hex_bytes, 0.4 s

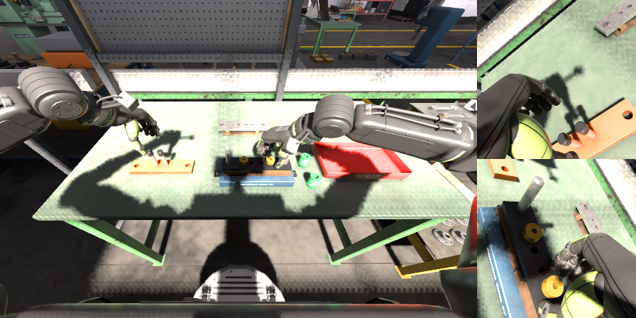R 99 368 331, 0 100 0, -68 0 74, 42, tips 15 18 124, 21 75 125, 4 75 125, -12 75 122, -28 77 109. L -267 319 359, 7 100 0, -5 0 -100, 66, tips 15 -6 124, 21 -87 126, 4 -87 125, -12 -88 122, -28 -89 109. Base. Head 0 48. Camera 447, 0 74 67, 100 0 0

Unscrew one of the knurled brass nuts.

80381380480A7EDC2D9128008008008008008008008008008008008008008008007FC8037FF800800800512800800800800800800800800800800800800800800800800800800800800
